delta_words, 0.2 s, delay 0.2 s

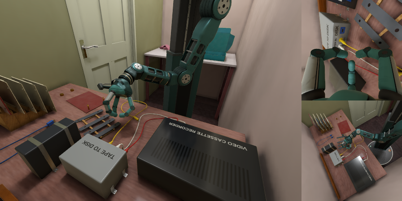R -138 345 436, -13 73 -67, 53 62 58, 23, tips 0 -20 136, 17 10 137, -17 10 136. Base. Camera 438, 0 52 85, 100 -1 0

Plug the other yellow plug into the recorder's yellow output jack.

R right 4 up 7 away 32 tipaway 16 ccw 2 tipleft 5 open 1t500500500i500500499m500500500 B500500500
